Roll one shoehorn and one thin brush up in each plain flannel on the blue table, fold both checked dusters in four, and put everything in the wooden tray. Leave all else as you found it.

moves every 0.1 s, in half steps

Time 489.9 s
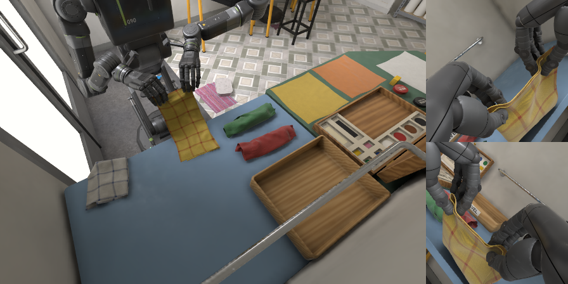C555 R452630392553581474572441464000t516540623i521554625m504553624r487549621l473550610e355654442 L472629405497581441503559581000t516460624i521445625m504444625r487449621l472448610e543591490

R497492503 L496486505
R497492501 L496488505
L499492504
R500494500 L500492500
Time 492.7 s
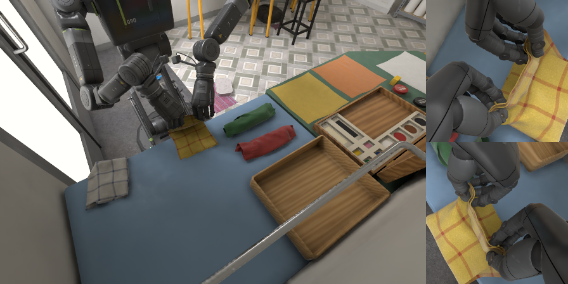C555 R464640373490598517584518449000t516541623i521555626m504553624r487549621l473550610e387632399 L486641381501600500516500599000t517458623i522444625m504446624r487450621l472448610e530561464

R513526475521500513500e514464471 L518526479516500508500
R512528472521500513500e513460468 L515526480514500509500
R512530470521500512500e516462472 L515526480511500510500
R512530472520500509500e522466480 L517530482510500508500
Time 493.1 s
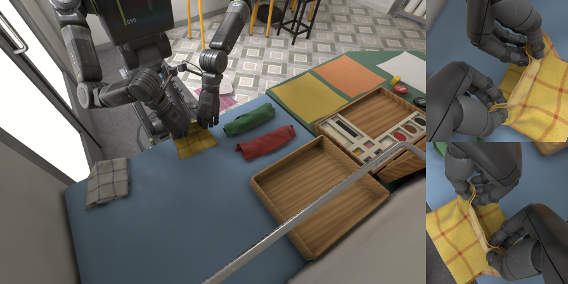C555 R466644369481594529582531452000t516541623i521555626m504553624r487549621l473550610e391624393 L488646377495599509517492598000t517458623i522444625m504446624r487450621l472448610e528566460

R513532475518500508500e523468482 L517530482509500505500
R512532477514500507500e522468484 L514528484508500503500
R510534476510500508500e525472489 L512530483508500503500
R510530476509500505500 L512528485506500502500
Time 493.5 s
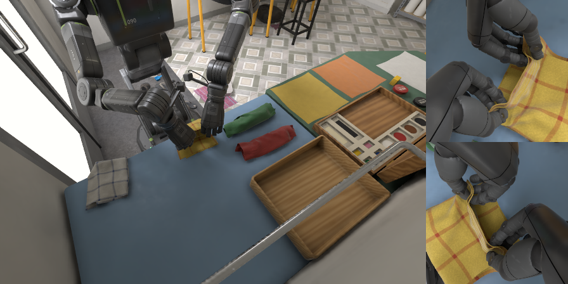C555 R469651364475588541580543457000t516541623i521555626m504553624r487549621l473550610e396617390 L491651372490598515517487598000t517458623i522444625m504446624r487450621l472448610e525573457

R509530480507500504500 L510526489504500501500
R505524485506500502500 L509520492
R503518491502500501500 L506516496
hold
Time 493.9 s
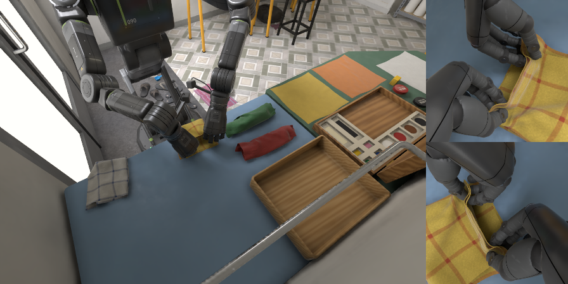C555 R471656360472585546578547459000t516541623i521554626m504553624r487549621l473550610e401614390 L493656369489598517517485597000t517458623i522444625m504446624r487450621l472448610e523578455

R498504499 L501504504503502499500
R497502501
R497502501 L501502504500500500500
hold
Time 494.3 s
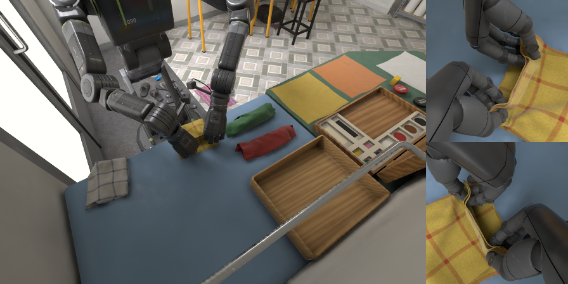C555 R471657360472585545578547459000t516541623i521554626m504553624r487549621l473550610e401614390 L492657369489598518517484597000t517458623i522444625m504446624r487450621l472448610e523578455

hold
R499500496 L504498499
R503500492 L506498496
L506500496
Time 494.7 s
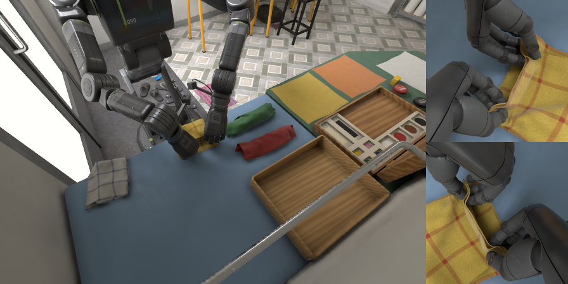C555 R472657359472585545578547459000t516541623i521554626m504553624r487549621l473550610e402613390 L493657368489598517517485597000t517458623i522444625m504446624r487450621l472448610e523579454

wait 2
R497498501 L501498504
hold
Rt500508497i499492497m501500500r500501500l500502500 Lt500492497i499507498m500501500r500498500l500499500
Rt500499500i500500499m500505501r500508501l500506500 Lt499501499i499500499m500496500r500492501l500494500
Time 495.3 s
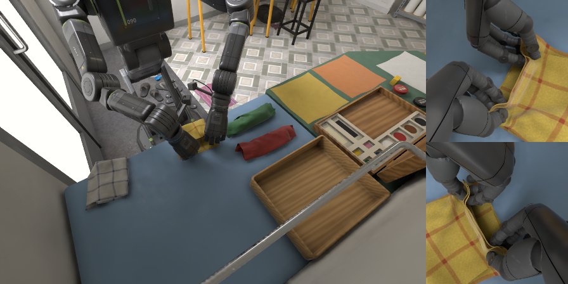C555 R472657358472585545578547459000t516541623i521554626m504553624r487549621l473551610e402613390 L493657368489598517517485597000t517458623i522444625m504446625r487450621l472447610e522579454

Rt499490501i500509499m500511501r500517501l499517501 Lt499511501i499492500m500490501r500486501l499487500
Rt499487502i500511500m500512501r500513500l498515500 Lt498514501i499490500m500489500r501489500l499486500
Rt499487501i500511500l500511499 Lt499514502i500490501r500492499l500490500
Rt500493501r500505499l501505499 Lt499507500i500495500m500496500r500495499l501494500
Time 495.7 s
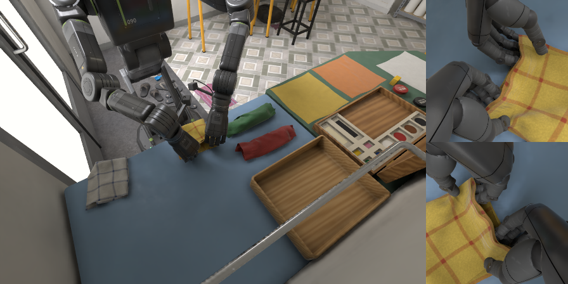C555 R472657358472585545578547459020t515530624i521565625m504565625r487563622l471566610e402613390 L494657368489598518517485597021t515471624i521435625m504435625r488437622l472433610e523579454

Rt500498500i500502500 Lt500502500
Rr500503500
hold
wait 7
R499496504 L499496504
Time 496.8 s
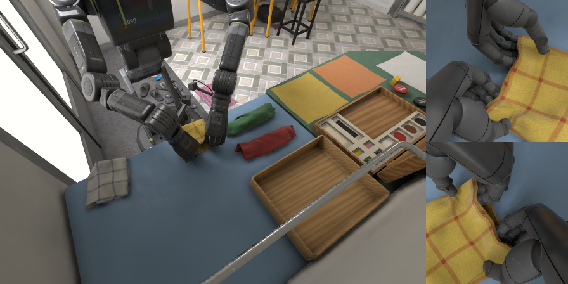C555 R472657358472585545578547459024t515527624i521567625m504566625r487567622l473569609e402613390 L494657368489598518517484597024t515473624i521433625m504434625r487433621l473431610e523579454

hold
hold
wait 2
R503498492498500499500 L504496495
R504496482494500498500 L511496487
